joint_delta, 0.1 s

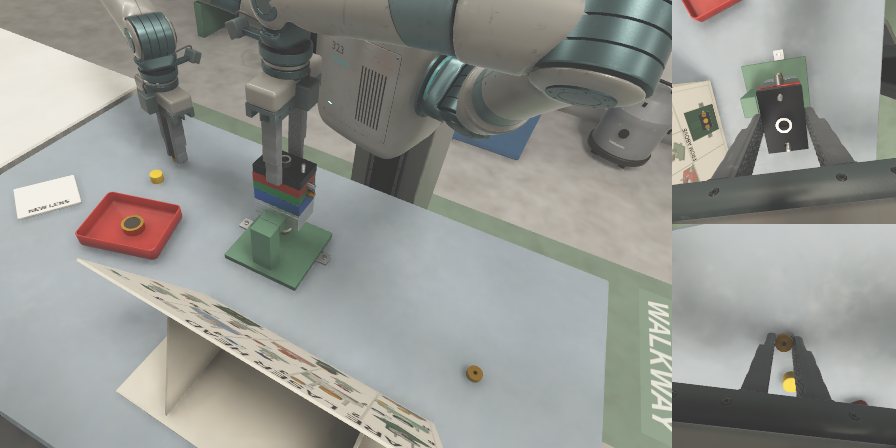R joints 112 52 -109 135 -81 80 -99, 435 -236 877, 0 0 -100, 1 100 0, 24. L joints 134 30 -106 123 -54 78 10, 421 97 1044, 0 0 -100, -96 -29 0, 57. Torso joints 578. Camera 791 497 1495, -54 -41 -73, -68 73 9

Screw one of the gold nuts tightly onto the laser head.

R549488528485569525478477 L501500500500502501500514
